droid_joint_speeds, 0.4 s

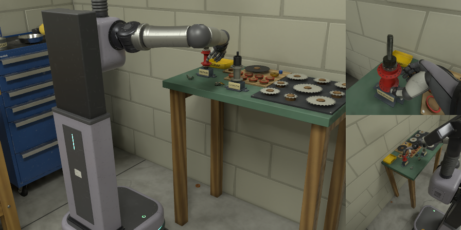R joints 119 80 50 104 -61 -31 19, 515 -236 950, 1 63 -78, 100 -1 0, 38, tips 15 12 104, 17 63 105, 3 62 105, -10 59 101. Torso joints 749. Base. Camera -960 -1235 1390, 70 60 -38, 64 -77 -3

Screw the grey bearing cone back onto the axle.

[0.37, -0.11, -0.07, 0.17, -0.95, -0.41, 0.70, 0.51, -0.001, 0.005, 0.001, 0.000, -0.003, 0.000, 0.000, 0.000, 0.000, 0.000, 0.000, 0.000, 0.000, 0.000, 0.000, 0.000]
